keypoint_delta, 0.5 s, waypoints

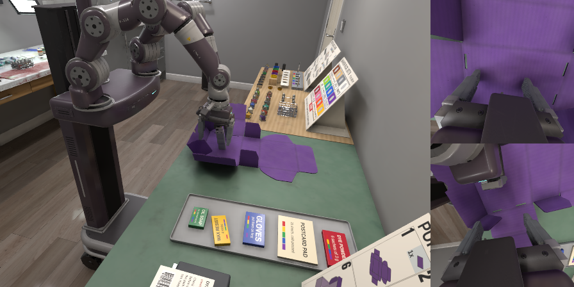R 21 477 842, -3 100 1, 96 3 -28, 90. L 68 557 969, 17 98 -5, -27 0 -96, 94. Base. Camera 574, 2 51 86, 100 -5 0

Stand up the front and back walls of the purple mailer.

R501513500514505495506495499 L499506502496501496499501504 B500500500
